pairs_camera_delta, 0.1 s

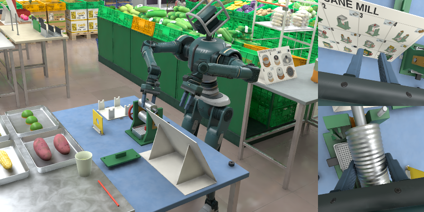R -67 0 2046, -18 98 2, -78 -13 -61, 55. L 127 -1 1758, -38 91 13, -55 -34 76, 31. Base. Camera 1861, 3 -92 -40

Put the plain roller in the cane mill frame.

R: position x=+0 y=+12 z=+6 rotation rx=-0.2 ry=-0.1 rz=+0.2 grip=-10 | L: position x=+1 y=-1 z=+0 rotation rx=+0.0 ry=+0.0 rz=+0.0 | base forward=+0 left=+0 turn_left=+0.0
